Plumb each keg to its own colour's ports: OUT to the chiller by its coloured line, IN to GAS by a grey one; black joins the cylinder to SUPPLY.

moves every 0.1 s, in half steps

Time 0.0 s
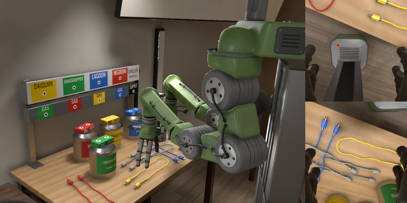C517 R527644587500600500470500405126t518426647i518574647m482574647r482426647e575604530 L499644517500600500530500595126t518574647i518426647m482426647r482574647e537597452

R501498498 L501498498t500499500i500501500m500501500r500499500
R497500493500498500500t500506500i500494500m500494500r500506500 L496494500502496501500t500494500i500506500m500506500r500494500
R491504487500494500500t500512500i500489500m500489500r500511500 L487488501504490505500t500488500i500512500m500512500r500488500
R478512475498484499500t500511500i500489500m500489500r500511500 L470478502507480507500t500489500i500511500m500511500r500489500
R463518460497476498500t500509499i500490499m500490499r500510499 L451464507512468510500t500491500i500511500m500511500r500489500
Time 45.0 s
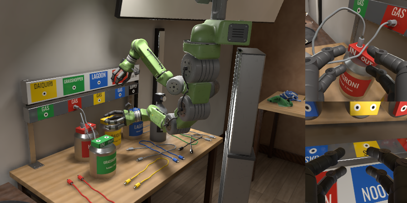C517 R454598660451586513446482418033t518475647i518525646m482525646r482475647e538591623 L445641606403517481477476594034t519525647i518475646m482475647r482525646e532617546

L530558493550472480500
L532556494550470480500
L534554495548468480500
L536552495547464482500
L536548495546462484500
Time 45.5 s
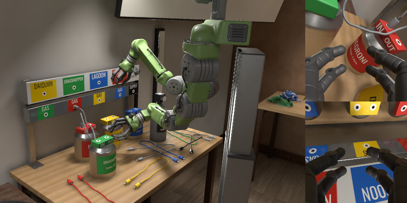C517 R454598660451586513446482418033t518475647i518525646m482525646r482475647e538591622 L454658605416545469447445564034t519525647i518475646m482475647r482525646e531616552

L538544496544462483500
L541540495543460484500
L542536493541456488500
L542532493540454489500
L542528493538454488500
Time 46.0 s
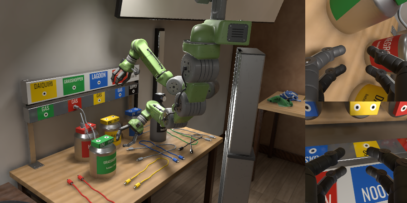C517 R454598660451586513446482418033t518475647i518525646m482525646r482475647e538591622 L465669604436567462424436515034t519525647i518475646m482475647r482525646e530614555

L543522496537454490500
L541518495535452493500
L539516494533450492500
L539514494530448493500
L538510496529448495500
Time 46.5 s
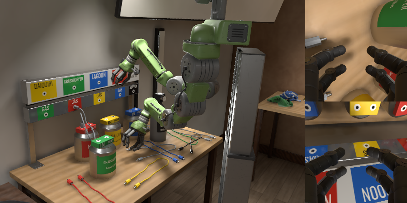C517 R454598660451586513446482418033t518475647i518525646m482525646r482475647e538591622 L477675603459583463426445460034t519525647i518475646m482475647r482525646e529615554

L535504496529448495500
L533502497528446496500
L532500499525446497500
L532496499525446497500
L529492499525446497500
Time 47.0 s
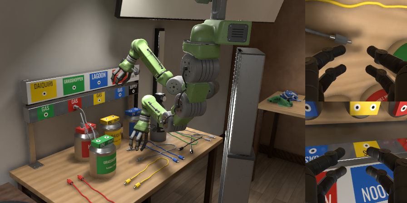C517 R454598660451586513446482418033t518475647i518525646m482525646r482475647e538591622 L486676603478593470456463418034t519525647i518475646m482475647r482525646e529617550

L525492502523444498500
L522488502520442498500
L519486503520444498500
L515484502521444501500
L513482501519442500500
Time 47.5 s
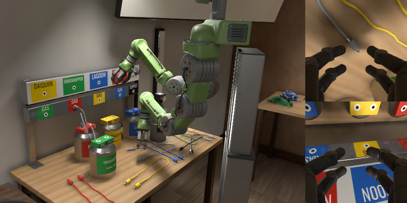C517 R454598660451586513446482418033t518475647i518525646m482525646r482475647e538591622 L492673605492598482505482402034t519525647i518475646m482475647r482525646e529620546

L511480502519442500500
L509480501519444500500
L507484500517442499500
L506492501515444498500
L507520500511460497500
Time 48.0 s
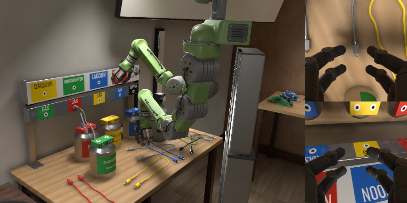C517 R454598660451586513446482418033t518475647i518525646m482525646r482475647e538591622 L494669606499600496555497416034t519525647i518475646m482475647r482525646e529623541

L506546499506478499500
L504546498
L503532499503498499500
L501516498
hold
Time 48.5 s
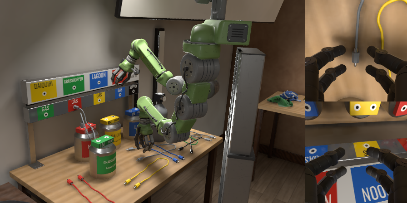C517 R454598660451586513446482418033t518475647i518525646m482525646r482475647e538591623 L495678606500600499563499422034t519525647i518475646m482475647r482525646e530625539

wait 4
R502498497
L500500496
hold
hold
R504498498
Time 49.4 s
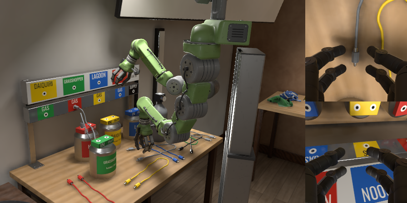C517 R454598660451586513446482418033t518475647i518525646m482525646r482475647e538591622 L495679606500600499563499422034t519525647i518475646m482475647r482525646e530625539

hold
L501514498t500499500
L501542498501502503500t500495499i500506499m500507499r500494499
L501554498t500497500i500502500m500502500r500499501
L502550497501502503500t500497499i500504499m500504499r500497499
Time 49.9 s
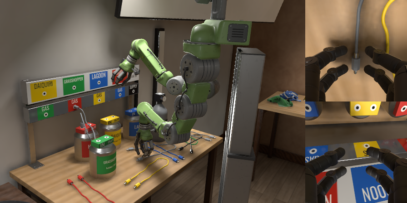C517 R454598660451586513446482418033t518475647i518525646m482525646r482475647e538591622 L494687606499600499562500422027t519521646i518478646m482479646r482523646e531626538

L501536498t500491498i500512497m500511497r500489497
L501526498t500501500i500500501m500500501r500499500
L502516497t500503501
Lr500505502
hold
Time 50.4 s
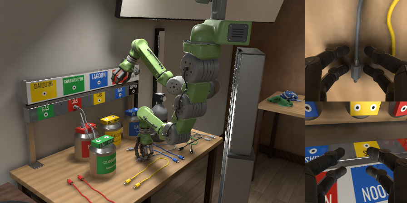C517 R454598660451586513446482418033t518475647i518525646m482525646r482475647e538591622 L494692606498600499562500421023t519520646i518481646m482480647r482521646e531626538

L501502498i500497501m500498500
Lt500496500i500504500m500505500r500496500
Lr500495500
hold
Lt500496500i500504500m500506500r500495500
L502502497500500500500t500496500i500504500r500495500
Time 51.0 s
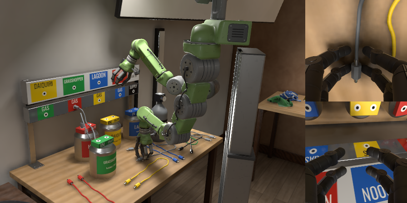C517 R454598660451586513446482418033t518475647i518525646m482525646r482475647e538591622 L494692606498600499562500421016t519517646i518485646m482485647r482517647e531626538

Lt500496500i500504500m500503500r500499500
Lt500496500i500504500m500500499r500500499
Lt500496500i500504500
Lt500496500i500504500
Lt500496500i500504500
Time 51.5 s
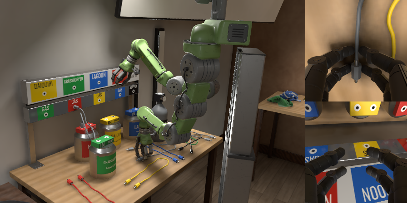C517 R454598660451586513446482418033t518475647i518525646m482525646r482475647e538591622 L494692606499600499562500421005t519511646i518490646m482485647r482517646e531626538

Lt500495500i500505500r500501500
Lt500495500
Lt500494499i500506499
Lt500495498i500506498m500504499r500496499
Lt500489495i500515493m500513496r500486496
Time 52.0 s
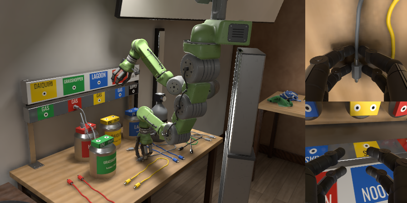C517 R454598660451586513446482418033t518475647i518525646m482525646r482475647e538591622 L494692606499600499562500421004t519510648i518490648m482485646r482518646e531626538

Lt500483491i500523488m500521491r500479491
Lt500481490i500526486m500522489r500478490
Lr500478490
hold
Lm500521490
hold
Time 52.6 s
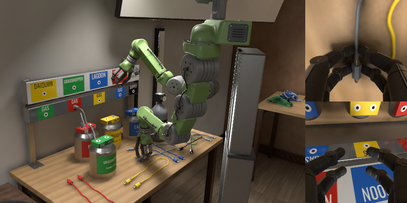C517 R454598660451586513446482418033t518475647i518525646m482525646r482475647e538591622 L494692606499600500562501421003t519509647i518491647m482487646r482515646e531626538

hold
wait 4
R507496507502502501500 L501490494503498499500
R519492519503506502500 L503474492507496500500
R536486537505510503500e512508507 L503444495515494502500
R553480555507516504500e516514512 L507420493521492501500
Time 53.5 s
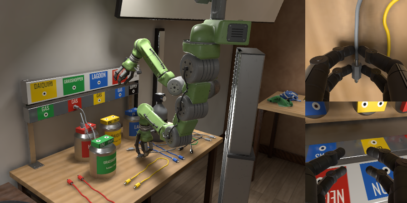C517 R459596666450585518442483420033t518475647i518525646m482525646r482475647e540592623 L495684606498600508564507424003t519509647i518491647m482487646r482515646e532627534

R571478568508520505500e521518516 L510400499526496500500
R584480574508522505500 L514390509526500500500
R589484572510524504500 L520388524525506502500
R593486570511526502500 L523390538523512500500
R597490563510526499500 L528394546523518500500
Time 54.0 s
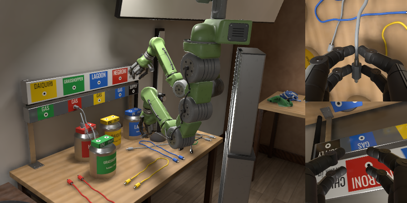C517 R482591686453581535427486433033t518475647i518525646m482525646r482475647e548596626 L499655612499595530561525425003t519509647i518491647m482487646r482515646e534627530

R603496558508526498500 L529394549522520502500
R606502550505526496500 L529396549521520504500
R607510544504526493500 L529396549521520504500
R604528537499524490500 L527398548523522505500
R600546532493524489500 L525394546523522505500
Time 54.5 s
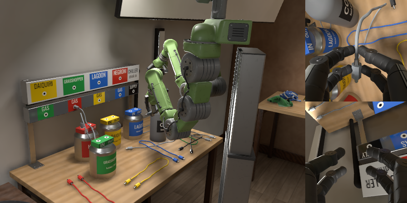C517 R510596700466582546413492451033t518475647i518525646m482525646r482475647e557599624 L507627626502587549544543421003t519509647i518491647m482487646r482515646e531621540

R591564529488524490500 L521392542522522507500
R582578523483522489500 L517390537522520507500
R575588516480520490500 L514390530522518509500
R570592509476520492500 L510390525521518511500
R569594503475520494500 L507396519519516512500
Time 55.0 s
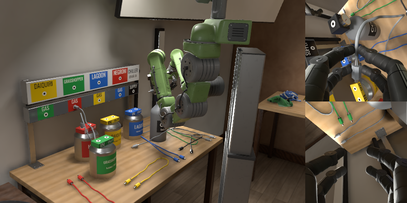C517 R529616705480591537405492468033t518475647i518525646m482525646r482475647e562603621 L510601636505578563527559424003t519509647i518491647m482487646r482515646e527612552

R568596498475520494500 L506408513517512511500
R565596491475520494500 L505420510514510511500
R562598484474518496500 L506428509514510511500
R560598476473518497500 L505436508512508510500
R559598471473518497500 L506442506511506509500
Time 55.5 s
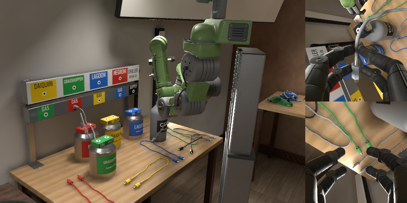C517 R548646701489598514401490490033t518475647i518525646m482525646r482475647e566607619 L511578640504569572512571431003t519509647i518491647m482487646r482515646e524603560

R556596464472518499500 L506444506508506510500
R554596459472520499500 L506446506508506510500
R551594452473520502500 L504448505508506510500
R545590448473518502500 L505450503509506508500
R537578448476516501500e506520494 L505448503509506508500
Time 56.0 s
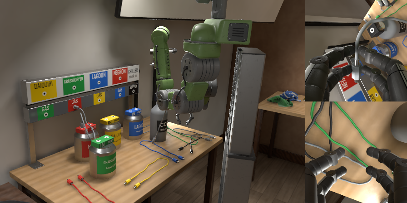C517 R561671689488599490401489509033t518475647i518525646m482525646r482475647e568611618 L512564642502564577502577436003t519509647i518491647m482487646r482515646e522595565

R529562454480514502500e505518496 L505448503508504510500
R519540467487508501500e502510497 L505448503508504510500
R509520482494504501500e501506498 L506446501507504511500
R504508490497502501500 L508428503509506515500
L507406507513508517500
